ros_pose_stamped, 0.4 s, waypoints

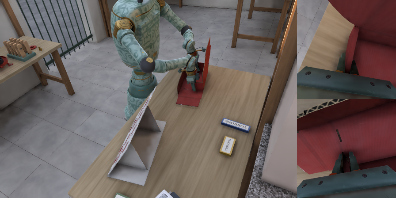R 526 -155 18, 19 2 -98, -13 99 0, 18. L 474 70 26, 36 7 -93, 17 -98 -1, 9. Base. Camera 925 -1324 978, -43 64 -64, 87 48 -10
right_pose: {position: {x: 0.5261, y: -0.1552, z: 0.0176}, orientation: {x: -0.065, y: 0.993, z: 0.006, w: 0.095}}
right_gripper: {position: 0.0184}
left_pose: {position: {x: 0.4741, y: 0.0698, z: 0.0256}, orientation: {x: -0.979, y: -0.085, z: -0.186, w: 0.020}}
left_gripper: {position: 0.0087}
base: {forward: 0.0000, left: 0.0000, turn_left: 0.000}

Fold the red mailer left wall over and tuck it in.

right_pose: {position: {x: 0.5276, y: -0.1373, z: 0.0326}, orientation: {x: -0.072, y: 0.993, z: 0.005, w: 0.093}}
right_gripper: {position: 0.0464}
left_pose: {position: {x: 0.4742, y: 0.0695, z: 0.0096}, orientation: {x: -0.977, y: -0.090, z: -0.189, w: 0.035}}
left_gripper: {position: 0.0000}
base: {forward: 0.0001, left: -0.0002, turn_left: -0.001}
